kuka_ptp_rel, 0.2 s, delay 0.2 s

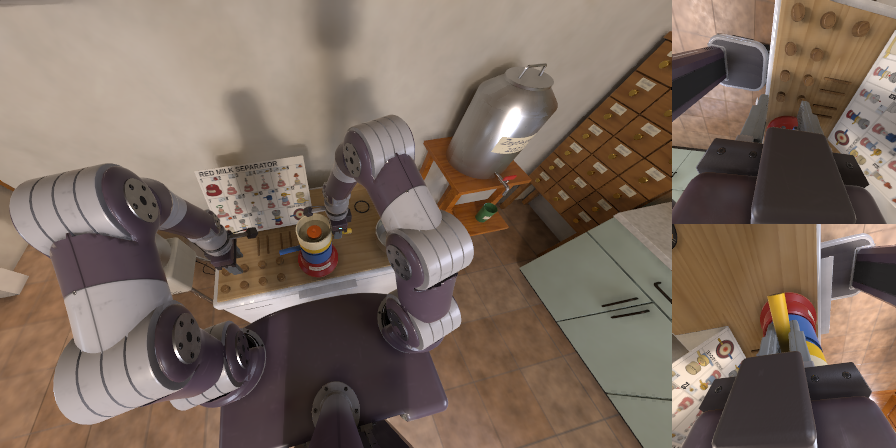R joints -14 23 32 102 0 23 104, 401 -103 205, 0 0 -100, -100 0 0, 18. L joints 8 1 47 109 0 23 83, 343 228 235, 0 0 -100, 100 1 0, 44. Torso joints 882. Base. Camera 10 -14 894, 52 -12 -84, -22 -98 0

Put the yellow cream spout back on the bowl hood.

R: PTP_REL {A1 -0.04, A2 0.63, A3 0.21, A4 -0.38, A5 0.00, A6 -0.46, A7 0.04}
R: GRIP(0.0)
